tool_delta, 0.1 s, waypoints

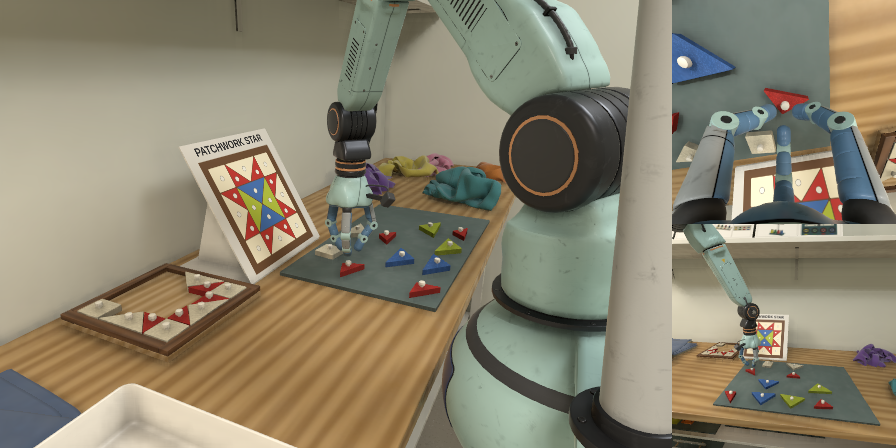R 30 353 890, 0 100 0, -94 0 -35, 22, tips 0 -19 146, 17 10 146, -17 9 146. Base. Camera 419, 0 33 95, 100 -1 0

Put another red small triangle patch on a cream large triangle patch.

R500500510500500500501t500500500i500500500m500501500 B499500500
